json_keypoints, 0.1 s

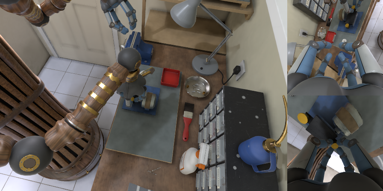R 476 340 136, 0 0 -100, 39 -92 0, 24, tips 0 -23 179, 21 0 181, 0 21 179, -21 0 180. L 293 576 306, 71 -12 -69, -19 -98 -2, 39, tips 0 30 179, 29 0 179, 0 -29 179, -29 0 179. Camera 722 25 876, -24 43 -87, 83 55 4
{"right": {"points": [475.4, 339.8, 256.3, 467.4, 360.2, 136.3, 484.5, 319.9, 136.3], "thumb": [0.0, -22.8, 179.2], "index": [20.6, 0.3, 180.5], "middle": [0.0, 20.6, 179.2], "ring": [-20.5, 0.2, 180.4]}, "left": {"points": [206.9, 590.1, 389.1, 287.0, 546.7, 305.6, 298.1, 604.7, 307.0], "thumb": [0.0, 29.5, 179.0], "index": [29.2, 0.0, 179.0], "middle": [0.0, -29.1, 179.0], "ring": [-29.4, 0.0, 178.7]}}

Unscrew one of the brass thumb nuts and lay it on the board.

{"right": {"points": [476.2, 340.1, 255.3, 467.0, 357.6, 135.4, 486.0, 322.9, 135.3], "thumb": [0.0, -23.3, 178.4], "index": [19.1, 0.1, 178.7], "middle": [0.0, 15.1, 178.7], "ring": [-20.3, 0.2, 178.7]}, "left": {"points": [207.0, 590.0, 389.1, 287.0, 546.4, 305.5, 298.2, 604.9, 307.0], "index": [29.5, 0.0, 179.1], "middle": [0.0, -29.5, 179.1], "ring": [-29.8, 0.0, 178.8]}}
